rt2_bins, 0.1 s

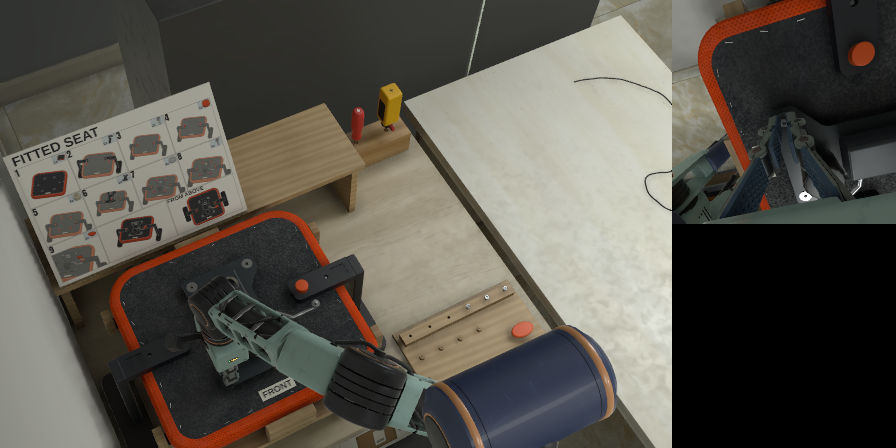R 410 341 273, 0 0 -100, 100 0 0, 10. Base. Camera -265 526 1865, 46 -27 -84, -47 -88 3

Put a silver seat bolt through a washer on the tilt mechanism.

0 128 128 128 128 128 128 255 128 128 128
